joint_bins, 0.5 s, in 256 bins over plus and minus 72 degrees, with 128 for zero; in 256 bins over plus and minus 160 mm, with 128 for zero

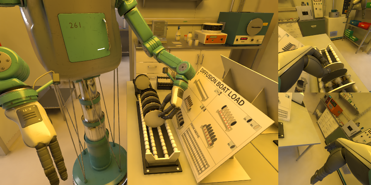R joints 85 56 -113 106 36 -48 79, 487 -274 212, 0 0 -100, 100 0 0, 96, tips 15 -12 123, 21 106 124, 4 106 125. L joints 26 23 -26 68 72 -65 -16, 448 144 112, -39 -45 -80, -85 52 12, 7, tips 15 -34 124, 20 -55 126, 4 -56 124. Torso joints 519. Base. Camera 787 -267 517, -66 56 -50, 64 77 1

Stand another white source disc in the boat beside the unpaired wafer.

128 128 128 128 128 128 128 255 128 128 128 128 128 128 128 128 128 129 129 128 128 128 127 129 28 128 128 128 128 128 128 128 128 128 128 128 128 128
